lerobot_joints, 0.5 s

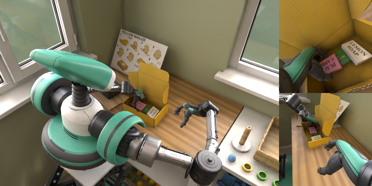R joints 66 72 -67 100 118 -60 -24, 451 -232 938, -31 29 -91, 68 73 0, 75, tips 15 2 124, 24 92 125, 7 92 125, -10 40 67, -21 39 60. L joints 44 34 -59 111 18 -83 64, 490 79 836, -2 -1 -100, -100 -6 2, 68, tips 15 -5 125, 24 -88 125, 7 -89 125, -10 -40 65, -21 -39 59. Torso joints 265. Base. Camera -333 -578 1886, 58 46 -67, 61 -79 -1
{"right_j1.pos": 65.8, "right_j2.pos": 72.4, "right_j3.pos": -67.0, "right_j4.pos": 100.1, "right_j5.pos": 117.8, "right_j6.pos": -60.4, "right_j7.pos": -23.7, "right_grip.pos": 78, "right_thumb_x.pos": 15.3, "right_thumb_y.pos": 2.0, "right_thumb_z.pos": 124.0, "right_index_x.pos": 23.6, "right_index_y.pos": 92.0, "right_index_z.pos": 125.3, "right_middle_x.pos": 6.6, "right_middle_y.pos": 91.5, "right_middle_z.pos": 125.1, "right_ring_x.pos": -9.9, "right_ring_y.pos": 40.1, "right_ring_z.pos": 66.7, "right_little_x.pos": -21.3, "right_little_y.pos": 38.8, "right_little_z.pos": 59.9, "left_j1.pos": 44.3, "left_j2.pos": 34.3, "left_j3.pos": -59.1, "left_j4.pos": 110.7, "left_j5.pos": 18.4, "left_j6.pos": -83.4, "left_j7.pos": 64.0, "left_grip.pos": 71, "left_thumb_x.pos": 15.4, "left_thumb_y.pos": -5.1, "left_thumb_z.pos": 124.7, "left_index_x.pos": 23.6, "left_index_y.pos": -87.7, "left_index_z.pos": 125.2, "left_middle_x.pos": 6.6, "left_middle_y.pos": -88.7, "left_middle_z.pos": 125.2, "left_ring_x.pos": -9.9, "left_ring_y.pos": -40.3, "left_ring_z.pos": 65.2, "left_little_x.pos": -21.3, "left_little_y.pos": -38.8, "left_little_z.pos": 59.1, "t1.pos": 265.3, "forward.pos": 0.0, "left.pos": 0.0, "turn_left.pos": 0.0}

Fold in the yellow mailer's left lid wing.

{"right_j1.pos": 65.7, "right_j2.pos": 72.3, "right_j3.pos": -66.9, "right_j4.pos": 100.3, "right_j5.pos": 117.9, "right_j6.pos": -60.4, "right_j7.pos": -24.6, "right_grip.pos": 78, "right_thumb_x.pos": 15.4, "right_thumb_y.pos": 1.7, "right_thumb_z.pos": 124.0, "right_index_x.pos": 23.5, "right_index_y.pos": 92.0, "right_index_z.pos": 125.2, "right_middle_x.pos": 6.6, "right_middle_y.pos": 91.7, "right_middle_z.pos": 125.1, "right_ring_x.pos": -9.9, "right_ring_y.pos": 40.1, "right_ring_z.pos": 66.7, "right_little_x.pos": -21.4, "right_little_y.pos": 38.8, "right_little_z.pos": 59.5, "left_j1.pos": 47.7, "left_j2.pos": 37.7, "left_j3.pos": -54.1, "left_j4.pos": 117.6, "left_j5.pos": 26.6, "left_j6.pos": -87.9, "left_j7.pos": 62.5, "left_grip.pos": 96, "left_thumb_x.pos": 15.4, "left_thumb_y.pos": 8.8, "left_thumb_z.pos": 123.7, "left_index_x.pos": 23.6, "left_index_y.pos": -102.5, "left_index_z.pos": 125.2, "left_middle_x.pos": 6.6, "left_middle_y.pos": -102.7, "left_middle_z.pos": 125.2, "left_ring_x.pos": -9.9, "left_ring_y.pos": -40.3, "left_ring_z.pos": 65.3, "left_little_x.pos": -21.3, "left_little_y.pos": -38.8, "left_little_z.pos": 59.4, "t1.pos": 265.5, "forward.pos": -0.1, "left.pos": -0.1, "turn_left.pos": 0.0}
